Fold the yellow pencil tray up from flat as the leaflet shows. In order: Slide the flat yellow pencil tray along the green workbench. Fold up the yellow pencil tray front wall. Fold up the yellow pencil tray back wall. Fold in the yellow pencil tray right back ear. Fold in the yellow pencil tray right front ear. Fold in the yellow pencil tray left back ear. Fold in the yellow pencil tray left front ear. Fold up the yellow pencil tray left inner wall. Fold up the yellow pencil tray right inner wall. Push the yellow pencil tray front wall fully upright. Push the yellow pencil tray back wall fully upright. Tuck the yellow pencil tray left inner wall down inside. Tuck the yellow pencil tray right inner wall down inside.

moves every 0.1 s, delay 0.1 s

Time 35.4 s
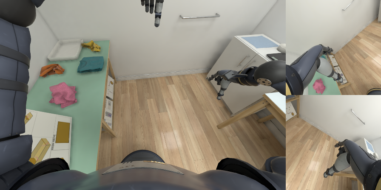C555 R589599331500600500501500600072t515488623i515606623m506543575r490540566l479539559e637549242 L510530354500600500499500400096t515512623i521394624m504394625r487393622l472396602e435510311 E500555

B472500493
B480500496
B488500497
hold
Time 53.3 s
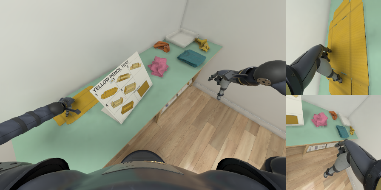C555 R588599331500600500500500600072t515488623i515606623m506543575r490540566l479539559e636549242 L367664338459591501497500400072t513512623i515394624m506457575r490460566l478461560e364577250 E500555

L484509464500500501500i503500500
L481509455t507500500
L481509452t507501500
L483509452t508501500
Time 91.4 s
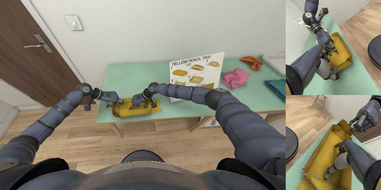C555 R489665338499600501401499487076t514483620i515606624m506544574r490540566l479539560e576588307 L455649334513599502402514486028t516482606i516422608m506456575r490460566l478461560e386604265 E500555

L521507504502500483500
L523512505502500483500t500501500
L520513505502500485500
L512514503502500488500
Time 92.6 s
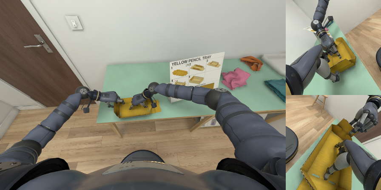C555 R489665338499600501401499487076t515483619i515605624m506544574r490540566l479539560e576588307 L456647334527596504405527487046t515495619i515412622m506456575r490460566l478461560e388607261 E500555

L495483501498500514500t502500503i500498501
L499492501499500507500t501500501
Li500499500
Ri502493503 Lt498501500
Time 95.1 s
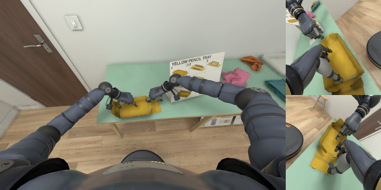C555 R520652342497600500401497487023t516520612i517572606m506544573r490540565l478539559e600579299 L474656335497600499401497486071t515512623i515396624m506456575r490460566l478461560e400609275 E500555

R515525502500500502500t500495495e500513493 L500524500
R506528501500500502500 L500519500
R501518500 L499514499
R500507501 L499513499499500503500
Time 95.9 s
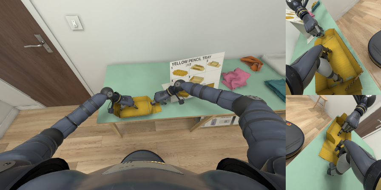C555 R527664344493600499401493487029t516517607i516577608m506544574r490540566l478539560e600585296 L474664336500600501401500487072t515513623i515397624m506456575r490460566l478461560e402612274 E500555

R501501502 Lt501498501i501496499
Li501496499
R501500503
hold
R500501502
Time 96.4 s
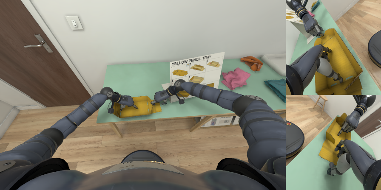C555 R527664344493600499401493487029t516517607i516577608m506544574r490540566l478539560e600585296 L474664336499600501401500487072t515512623i515395624m506456575r490460566l478461560e402612274 E500555

Lt501499500i501496499
R500506502
R500514502
R497515501
R494508501
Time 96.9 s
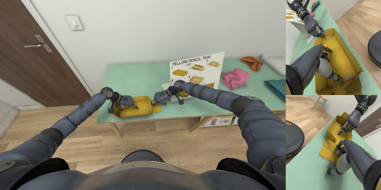C555 R527666344493600499401493487029t516517607i516577608m506544574r490540566l478539560e599587296 L474664336500600501401500487072t515512623i515394624m506456575r490460566l478461560e402612274 E500555

R492502501 Lt501499500
R492502500
R494501501 Lt502498500
R495497500 Lt502496500
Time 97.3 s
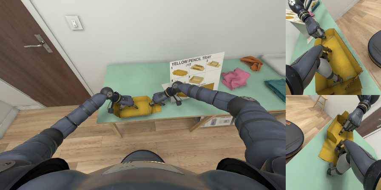C555 R524668344494600500401494487030t517516607i516577608m506544574r490540566l478539560e597588297 L474664336499600501401500487072t515512622i515394623m506456575r490460566l478461560e402612274 E500555

R496493500t499502499 Lt502496501
R496489501
R494485500t499503498 Li501498499
R491482500e503489505
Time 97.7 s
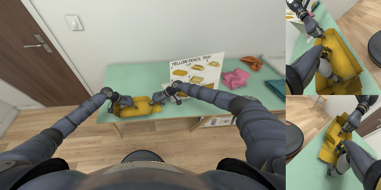C555 R523665344494600500401494487031t516514608i516577608m506544574r490540566l478539560e598586297 L474664336499600501401500487073t516513622i515394623m506456575r490460566l478461560e402611274 E500555

R488481500t499503498e501488506 Li501499500
R486480500e500489506
R483480499 Lt501495501
R481483499 Lt501496501
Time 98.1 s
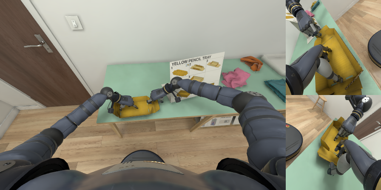C555 R519656343494600499401494487028t516518606i516577608m506544574r490540566l478539560e599582299 L474664336499600501401499487073t516512622i515393623m506456575r490460566l478461560e402612274 E500555

R481485499499499503500 Li501500500
R481488499499499508500 Li501501500
R481494499498500512500t500499500
R480502499497500515500
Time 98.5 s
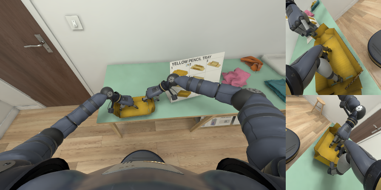C555 R510649342488599499402488486027t515518606i516577608m506544574r490540566l478539560e597581301 L474664336499600501401499487073t516512622i515393623m506456575r490460566l478461560e402611274 E500555

R479508499497500517500 Li501503501
R478512498497500517500t501499500 Li501504502
R481514499498500515500 Li501506502
R489514500499500512500e488520492 Li501508503
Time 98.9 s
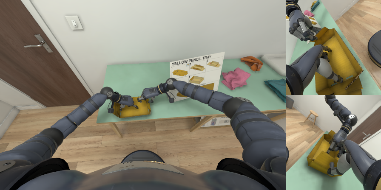C555 R500650340465593495407464487028t516517606i516577608m506544574r490540566l478539560e592592297 L474664336499600501401499487073t515512622i515393623m506456575r490460566l478461560e402612274 E500555

R496513501499500509500t500498500 Lt500496501i500509503
R498511501499501506500 Li500510503
R507503502499501499500t499492506i499506507 Li501510503
R521491504501500490500t499491507
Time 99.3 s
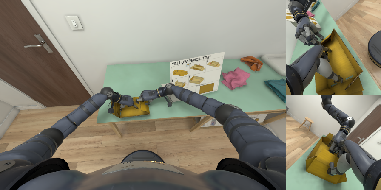C555 R496654340452587494413451488028t516517606i516577608m506544574r490540566l478539560e588599294 L474664336499600501401500487072t515513622i515394624m506456575r490460566l478461560e402612274 E500555

R530482507502500484500t499490508i499506508 Li501510503
R532479507502500482500t500491511i500507512 Li501511503
R525478505502499482500t500494511i500506510e517461513
R513478503502499482500t500498507i500503505 Li501511503
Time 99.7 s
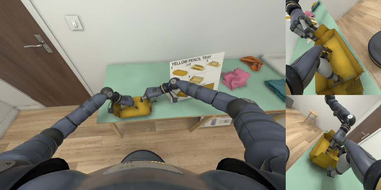C555 R508648341471596497405470487045t515505617i515587620m506544574r490540566l478539560e597588296 L474664336500600501401500487072t515513622i515395624m506456575r490460566l478461560e402612274 E500555

R505484503501500486500 Li501511503
Rt502501500
R500500502500500499500t501500500 Li502512503
R500501502t499499500
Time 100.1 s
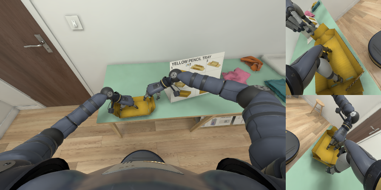C555 R512641342489599499401489486049t516503625i515590625m506544574r490540566l478539560e600576301 L475664336500600501401500487071t515512622i515395624m506456575r490460566l478461560e402612274 E500555

Li502513503
Rt499500500 Li501513503
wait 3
Rt500498500i500504499m500500502
Rt500487498i502516495m499507517r500500507l501499503
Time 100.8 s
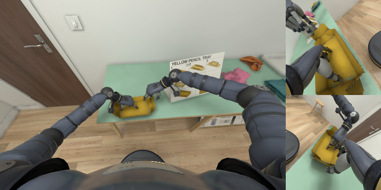C555 R512641342489599499401489486049t515503624i515590625m506544574r490540566l478539560e599576301 L475664336500600501401500487071t515512623i515396624m506456575r490460566l478461560e402612274 E500555

Rt500473493i504529489m498534538r498513533l501501519
Rt499469487i505529487m498564535r495552548l496527543
Rt498475485i504523487m499574514r495585528l489568533
Rt500487488m500549497r500569505l490579504 Li502513503
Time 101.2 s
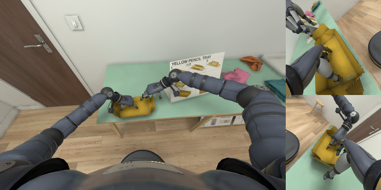C555 R512641342489599499402489486096t515477618i519618615m504577613r488555603l479542585e599576301 L475664336500600501401500487071t515512623i515396624m506456575r490460566l478461560e402612274 E500555

Rm500523494l494553484
Rm500509496r502514493l501520486
Rt501499499l501507492
R499501501500503500500l501505494
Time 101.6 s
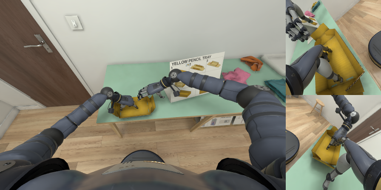C555 R512641342489599499402489486096t515464606i521630607m504628610r488626607l468620589e599576301 L475664336500600501401500486071t515512623i515396624m506456575r490460566l478461560e402612274 E500555

R493499497502515502500
R488498493503525504500
R488497491503525505500 Li501513503
R488497492502522505500e509501492
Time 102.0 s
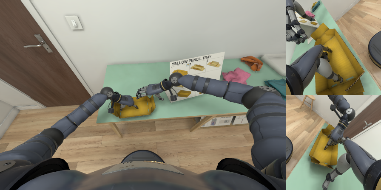C555 R509640340487599504401487507096t515463606i521630607m504630608r488630605l469625583e603575299 L475664336500600501401500486071t515512623i516396624m506456575r490460566l478461560e402612274 E500555

R488498493502520504500e506515488
R487499493502520504500e502533481
R488499494502522504500e498546474
R489502494503524504500e491550471
